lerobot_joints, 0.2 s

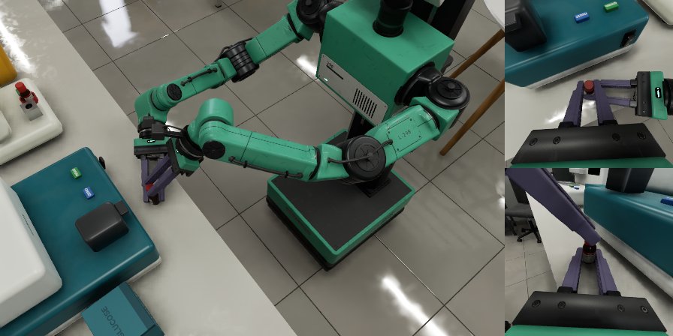R joints 48 24 -25 78 84 -56 136, 668 -70 17, 51 80 -30, 84 -54 0, 23. L joints 87 4 -61 49 -129 68 23, 664 -68 66, 65 -23 -72, -32 -95 0, 19. Torso joints 530. Camera 760 417 843, -33 -42 -85, -79 61 0
{"right_j1.pos": 47.6, "right_j2.pos": 24.3, "right_j3.pos": -25.1, "right_j4.pos": 77.8, "right_j5.pos": 84.5, "right_j6.pos": -56.1, "right_j7.pos": 136.1, "right_grip.pos": 29, "left_j1.pos": 86.6, "left_j2.pos": 3.5, "left_j3.pos": -61.0, "left_j4.pos": 49.3, "left_j5.pos": -128.7, "left_j6.pos": 68.1, "left_j7.pos": 22.6, "left_grip.pos": 23, "t1.pos": 529.9}

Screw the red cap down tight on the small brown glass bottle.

{"right_j1.pos": 47.5, "right_j2.pos": 24.3, "right_j3.pos": -24.9, "right_j4.pos": 77.7, "right_j5.pos": 84.6, "right_j6.pos": -55.9, "right_j7.pos": 136.0, "right_grip.pos": 0, "left_j1.pos": 83.0, "left_j2.pos": 5.8, "left_j3.pos": -53.7, "left_j4.pos": 42.4, "left_j5.pos": -112.9, "left_j6.pos": 64.5, "left_j7.pos": -12.9, "left_grip.pos": 17, "t1.pos": 529.9}
